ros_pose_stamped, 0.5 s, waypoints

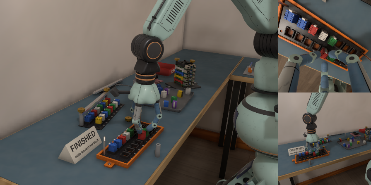R 303 356 56, 0 0 -100, 3 -100 0, 24, tips 0 -19 146, 17 10 146, -18 10 146. Base. Camera -42 1104 465, 41 -85 -34, -89 -45 5
pose: {position: {x: 0.3026, y: 0.3557, z: 0.0563}, orientation: {x: -1.000, y: -0.014, z: -0.002, w: 0.001}}
gripper: {position: 0.0239}
thumb: {thumb_x: 0.0000, thumb_y: -0.0194, thumb_z: 0.1461}
index: {index_x: 0.0173, index_y: 0.0099, index_z: 0.1464}
middle: {middle_x: -0.0177, middle_y: 0.0105, middle_z: 0.1463}
base: {forward: 0.0000, left: 0.0000, turn_left: 0.000}

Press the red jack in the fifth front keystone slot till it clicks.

pose: {position: {x: 0.3022, y: 0.3567, z: 0.0604}, orientation: {x: -1.000, y: -0.004, z: -0.002, w: 0.003}}
gripper: {position: 0.0097}
thumb: {thumb_x: 0.0000, thumb_y: -0.0123, thumb_z: 0.1461}
index: {index_x: 0.0106, index_y: 0.0060, index_z: 0.1465}
middle: {middle_x: -0.0109, middle_y: 0.0060, middle_z: 0.1465}
